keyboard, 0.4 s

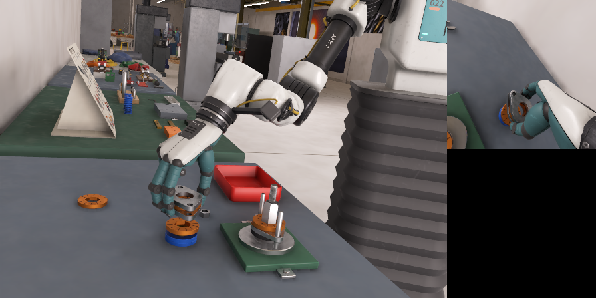R -36 265 652, 0 100 2, -73 1 -69, 51, tips 16 13 125, 24 79 125, 6 79 125, -10 43 56, -22 41 51. Base. Camera 333, 3 25 97, 99 -11 0

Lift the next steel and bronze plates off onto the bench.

> f20 x15 thumb -1 1 -1 ring 0 1 0
